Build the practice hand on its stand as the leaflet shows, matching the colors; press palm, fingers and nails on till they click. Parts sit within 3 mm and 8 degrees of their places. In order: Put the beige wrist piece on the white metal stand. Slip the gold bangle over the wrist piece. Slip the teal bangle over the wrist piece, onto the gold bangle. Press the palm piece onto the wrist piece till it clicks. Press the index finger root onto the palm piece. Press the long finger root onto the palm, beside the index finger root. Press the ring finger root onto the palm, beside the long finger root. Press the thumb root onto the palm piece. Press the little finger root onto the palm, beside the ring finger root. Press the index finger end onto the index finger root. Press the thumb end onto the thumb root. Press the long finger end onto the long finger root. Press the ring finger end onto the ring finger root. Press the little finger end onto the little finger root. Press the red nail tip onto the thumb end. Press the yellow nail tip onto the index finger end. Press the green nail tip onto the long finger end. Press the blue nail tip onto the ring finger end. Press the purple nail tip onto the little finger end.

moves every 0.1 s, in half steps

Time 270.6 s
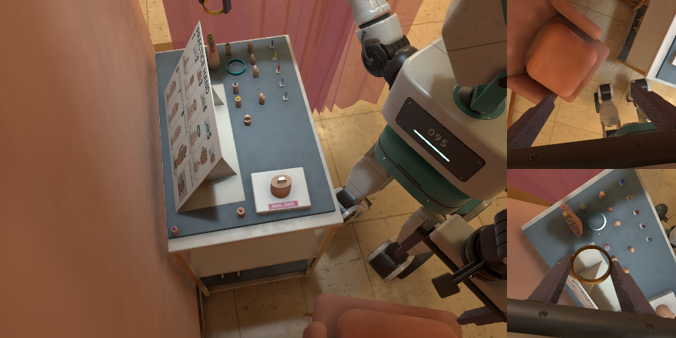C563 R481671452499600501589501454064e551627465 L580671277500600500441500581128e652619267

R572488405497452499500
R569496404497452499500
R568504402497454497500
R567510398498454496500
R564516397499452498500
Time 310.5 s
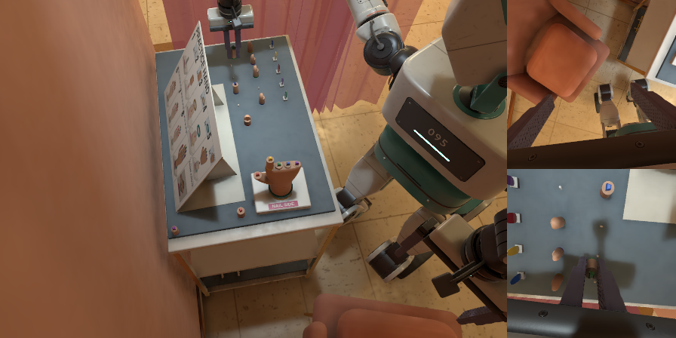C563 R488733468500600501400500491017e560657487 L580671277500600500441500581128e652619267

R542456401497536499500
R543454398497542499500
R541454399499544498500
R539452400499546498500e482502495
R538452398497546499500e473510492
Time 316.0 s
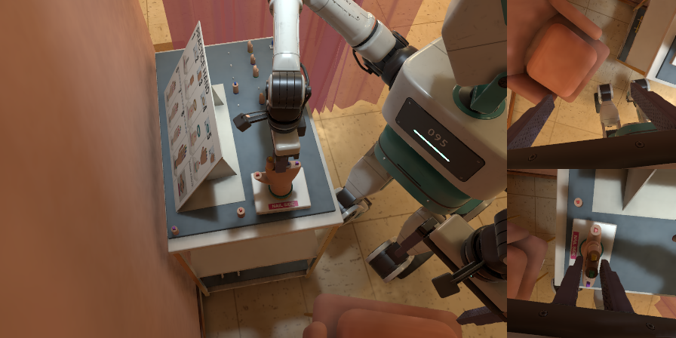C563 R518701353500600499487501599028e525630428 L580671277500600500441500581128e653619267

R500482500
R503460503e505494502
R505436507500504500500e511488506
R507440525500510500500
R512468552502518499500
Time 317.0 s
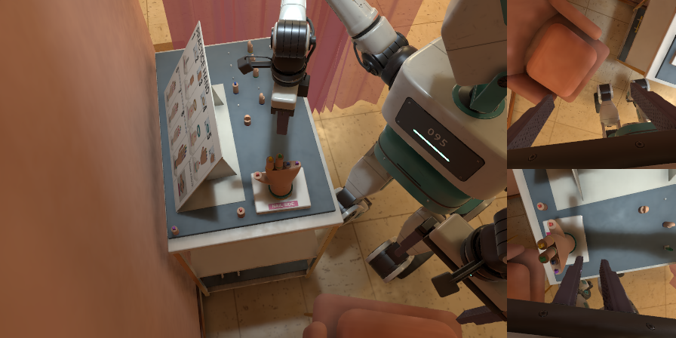C563 R520691373500600499517501598028e532630448 L579671277500600500441500581128e652619267

Re535458491
Re537462490
Re537462490
R498506521500510500506
R493524564500534500500
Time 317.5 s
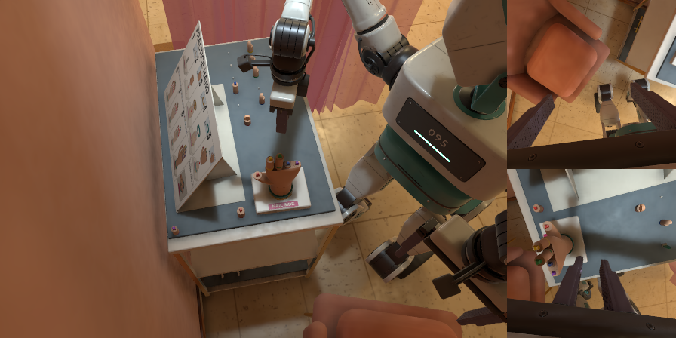C563 R520693377500600500524500597028e541621447 L580671277500600500441500581128e652619267

R484538599500550500500
R480542607500554500500
R477542606503554501500
R472542606503554501500
R467542604503554501500
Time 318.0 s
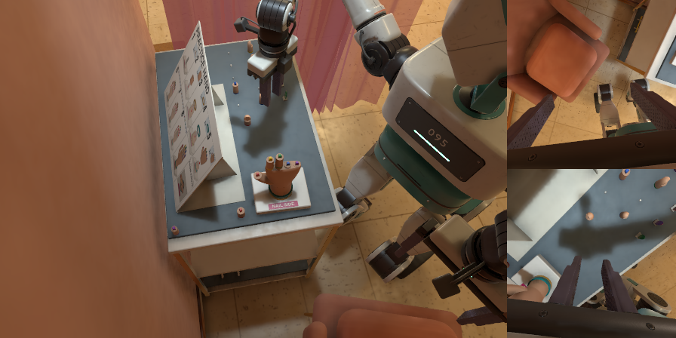C563 R514704406500600498569501573034e547638471 L580671277500600500441500581128e653619267

R463544599502556499500
R458546597504556500500
R451548598504554500500
R447550593504552500500
R441554585503548501500
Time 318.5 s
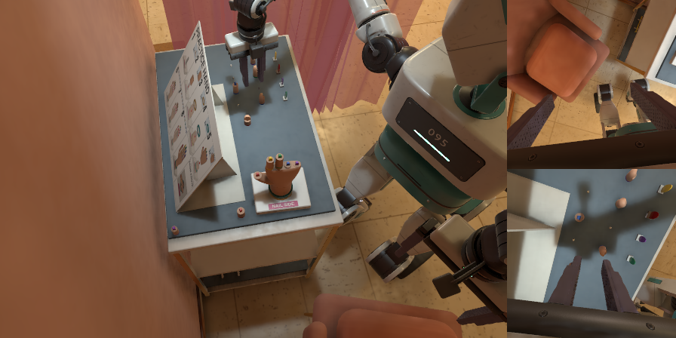C563 R501718431501600499595499530034e556646481 L580671277500600500441500581128e653619267

R439554570503536503500
R444548555503520503500
R455540537503508501500
R468530521
R480520509
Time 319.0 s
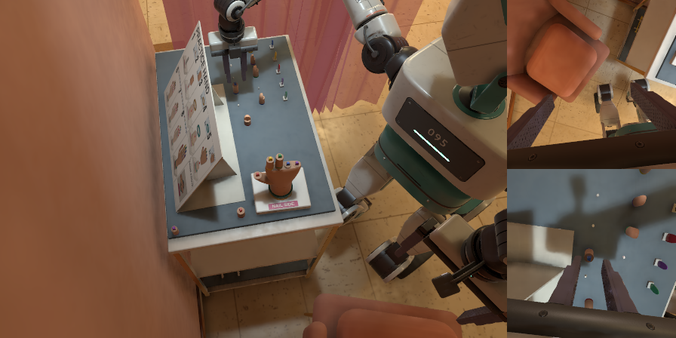C563 R489729442501600499599499517034e552650481 L580671277500600500441500581128e653619267

hold
R498502501
hold
hold
R498512501
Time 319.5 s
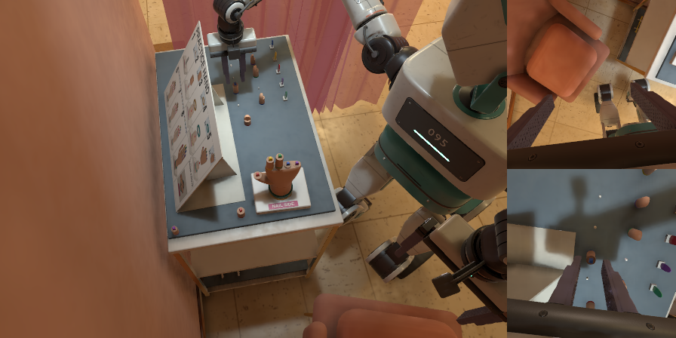C563 R489730442500600500599500517034e552650481 L580671277500600500441500581128e653619267

R498528501501502502500
R500546500
R500556500
R500546500
R500530500500500500473
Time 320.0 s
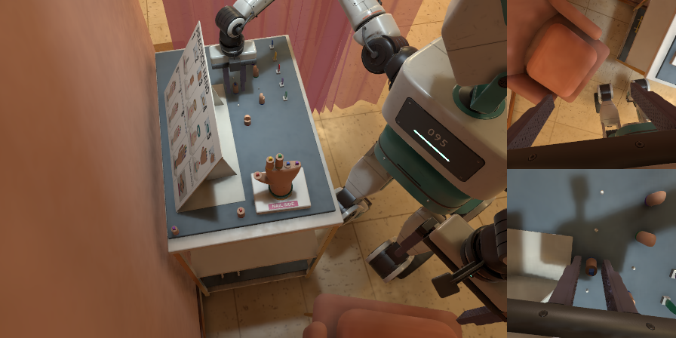C563 R488742442500600500599500516034e549652480 L579671277500600500441500581128e653619267

R500514500
hold
hold
hold
hold
R500498500
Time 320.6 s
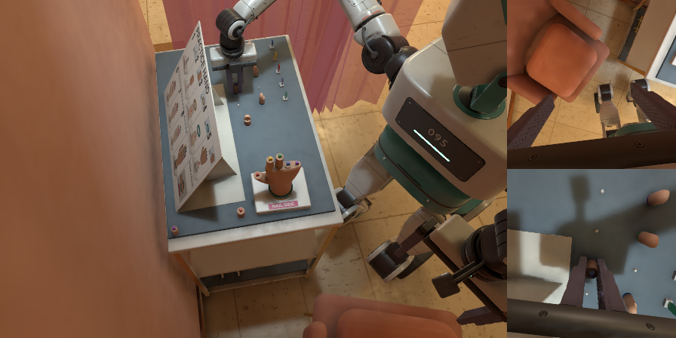C563 R488743442500600500599500516016e549653480 L580671277500600500441500581128e653619267

R500486500
R504472498499496498500
R525458493498482496500
R547450488498466495500
R563448485494446492500
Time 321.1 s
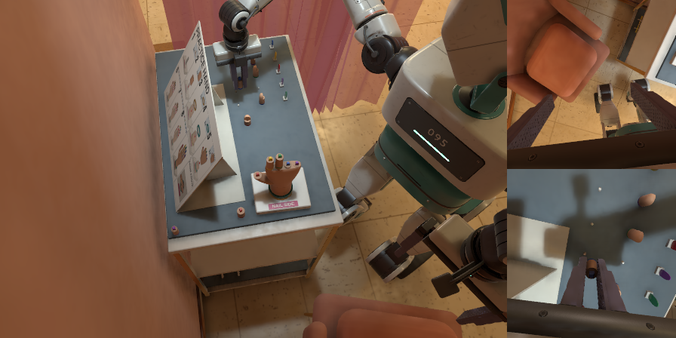C563 R494734440501600499596499529016e554649481 L580671277500600500441500581128e652619267

R570448485493430488500
R572450484490422487500e536498513
R573450483488422488500e532506514
R573448483486422489500
R572448486486424489500
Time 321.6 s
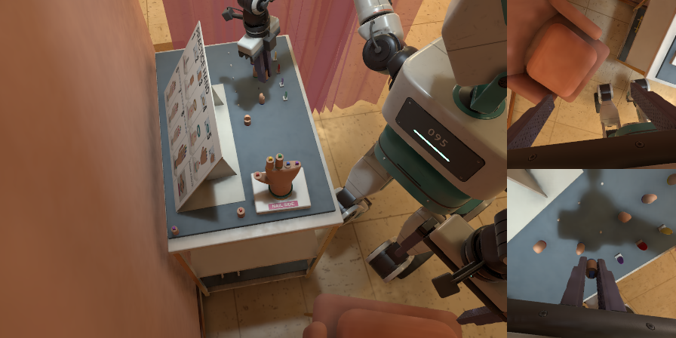C563 R514720436513599495552497585016e564647485 L580671277500600500441500581128e652619267

R568452485486432489500
R560456487487446490500
R544466491491468495500
R530478493497488497500
R515490495
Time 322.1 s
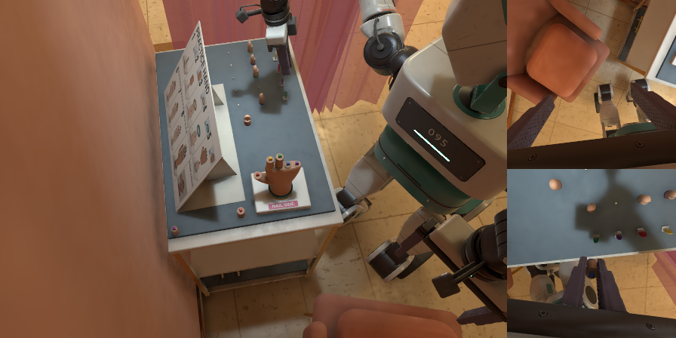C563 R528710433520598494513504599016e571648486 L580671277500600500441500581128e652619267

hold
hold
R497500493496490500500
R494502481489480500500
R489504465482466499500
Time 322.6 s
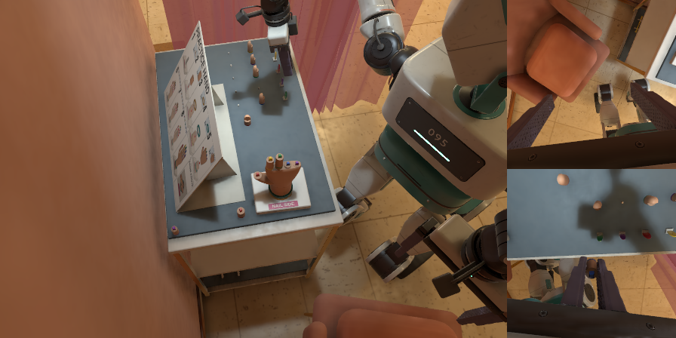C563 R528709431522597491506507600016e569649487 L580671277500600500441500581128e653619267

R487504451478450499500
R486502438472436501500
R485498430469428505500
R487494427467426506500e415566476
R491490425468424507500
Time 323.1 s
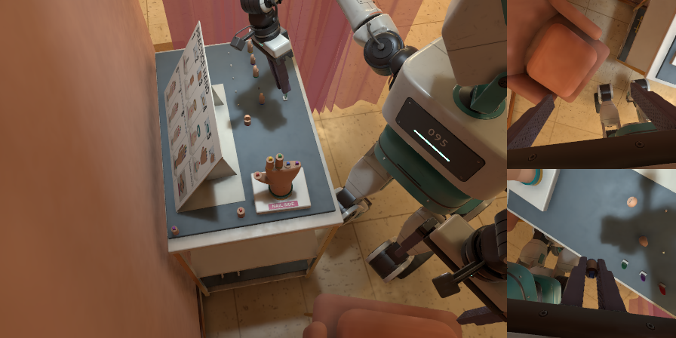C563 R524709414528594482448531579016e550663484 L580671277500600500441500581128e653619267

R495486424469424509500
R497482425472424510500
R500478426474424511500
R504474424474424511500e418550414
R509470426475424513500e437506421
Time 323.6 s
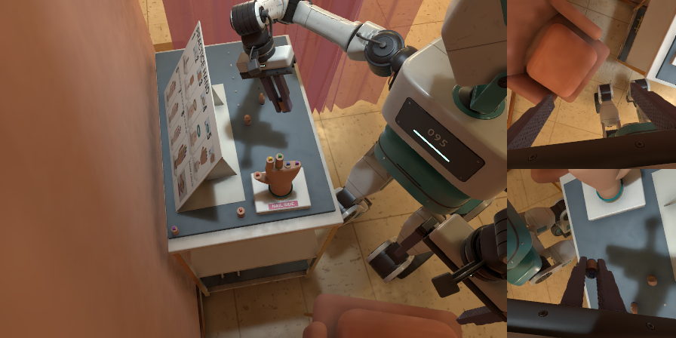C563 R524704393534592480408537513016e525683465 L579671277500600500441500581128e653619267

R512466429476424515500e449482429 Le501500497
R515466430479424516500e453470429
R518464433479424518500e462462429 Le498506501
R514462437482424519500e470454432
R508464440485424520500e477440429
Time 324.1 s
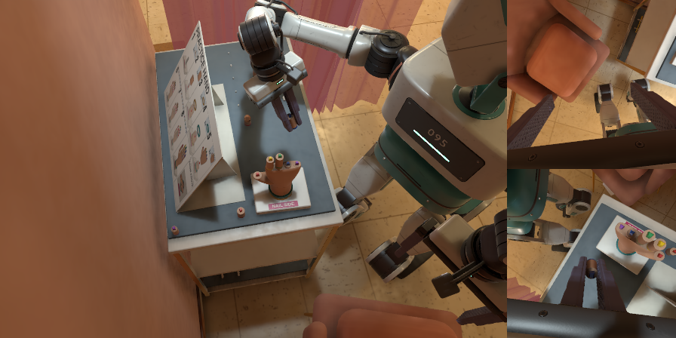C563 R527695376532594486418520446016e512674444 L580671277500600500441500581128e652619267

R501468443488426523500e486436434
R497470449491430524500e494438441
R495474459493438523500e500444450
R494480466495446519500e503454462
R493482470497452519500e505458463
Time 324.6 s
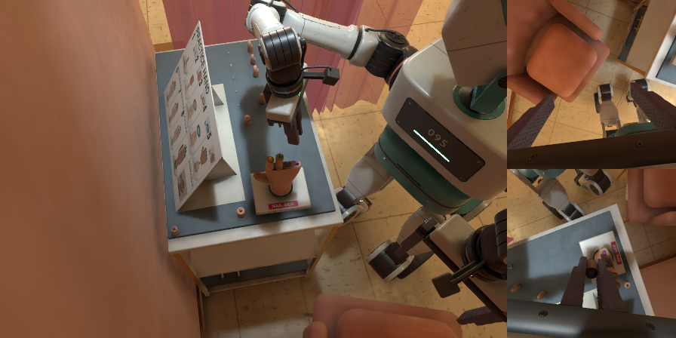C563 R527686361516599497472501404016e511658428 L580671277500600500441500581128e652619267

R493484470497454519500e507462466
R489490470499454518500e509464470
R486496473501456517500e512462477
R488510483501472513500e510474498
R490520493499488507500e506488508
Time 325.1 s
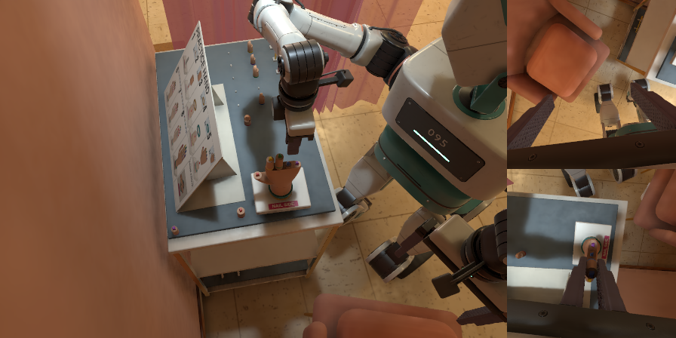C563 R524685354501600501510500401016e513648421 L580671277500600500441500581128e652620267

R493516499e502496510
hold
hold
hold
R500512500e502496505
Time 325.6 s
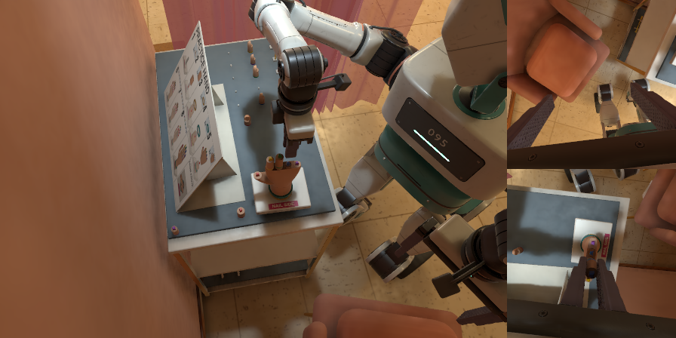C563 R523687353500600500512500401016e514647423 L580671277500600500441500581128e652619267

R502528499e503496512
R503542501e499506513
R501548502
R500546500
R500538500
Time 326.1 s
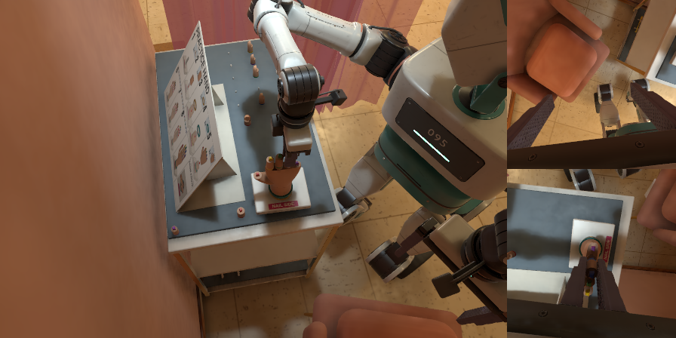C563 R524699353500600500512500401016e513650425 L580671277500600500441500581128e652620267

R500530500
R500524500
R500520500
R500520500
R500522500
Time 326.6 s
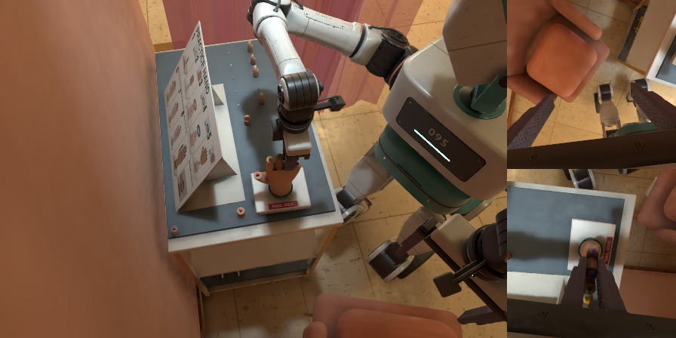C563 R524702353500600499512500401016e512652426 L580671277500600500441500581128e652619267

hold
R500512500
R500502500
R500498500
R500492500
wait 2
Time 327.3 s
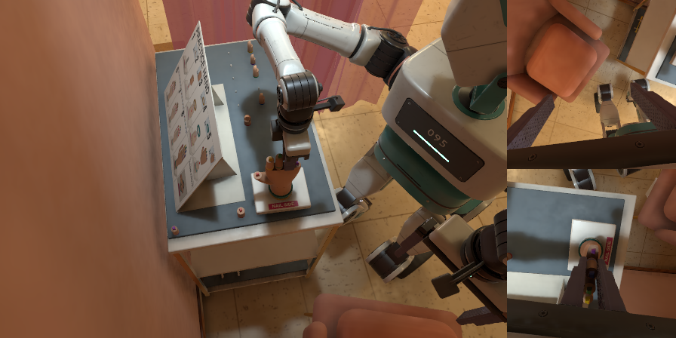C563 R524702353500600500512500401016e512652426 L579671277500600500441500581128e652620267

hold
R500492500500500500511
hold
hold
hold
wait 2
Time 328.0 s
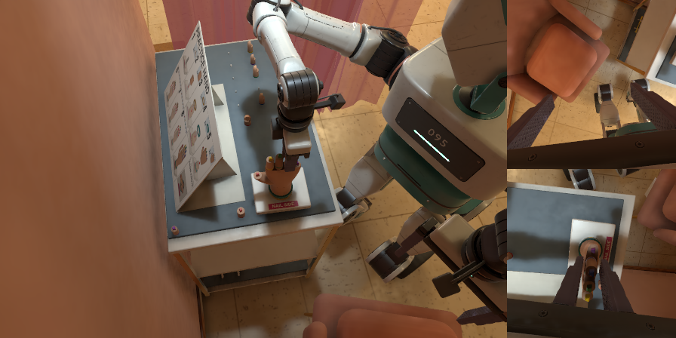C563 R524701353500600500512499401027e512652426 L580671277500600500441500581128e652620267

R500496500
R500484500
R499464498501502502500
R496440495501508502500e513462490
R483430486503522501500e524440481
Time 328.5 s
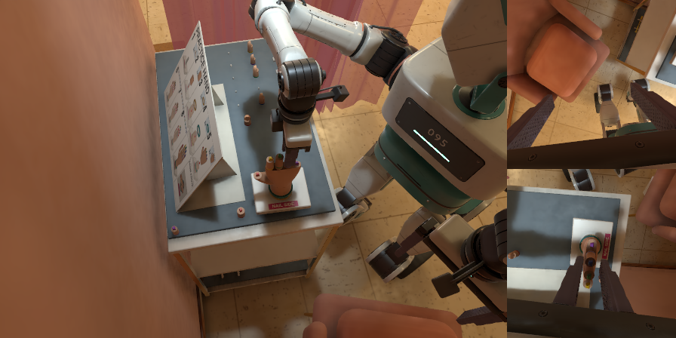C563 R523691353499600500507500400027e514647424 L580671277500600500441500581128e652619267

R461438467505542502500e531430462
R442468453506556504500e525450447
R435512446507562506500e511482436
R435548446506562508510e501504434
R439566450506562508500
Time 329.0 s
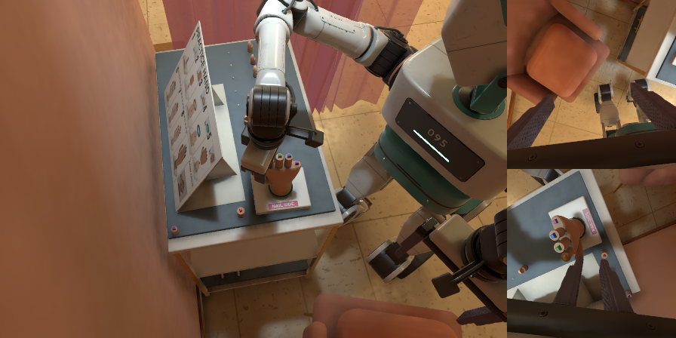C563 R507691339498600508454506411027e519638409 L580671277500600500441500581128e652620267

R446578462504562509500
R454588479505562511500
R460596494505562511500
R467598506503562512500
R474594511503552512500
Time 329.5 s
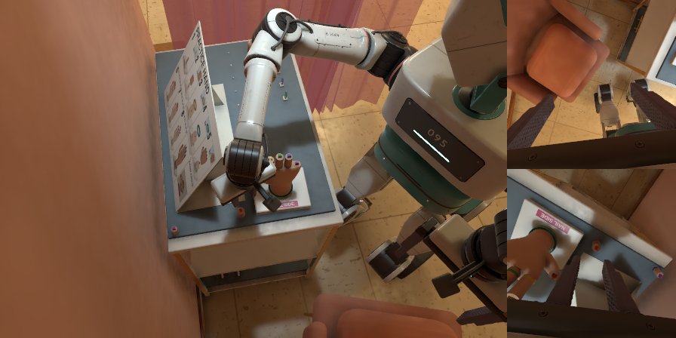C563 R496716336495599515412503453037e516646400 L580671277500600500441500581128e652620267

R480584509502538510500e490524493
R488566503501522506500
R495544502499508503500
R498524501
R500510500
